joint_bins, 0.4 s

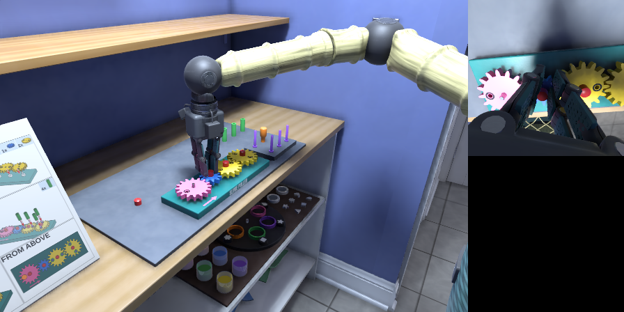R joints 103 34 77 99 100 83 -100, 762 -78 72, 0 0 -100, -31 -95 0, 16. Torso joints 563. Base. Camera 215 474 491, 57 -69 -45, -77 -64 0

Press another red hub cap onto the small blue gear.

125 128 128 128 126 126 128 0 127 128 128 128
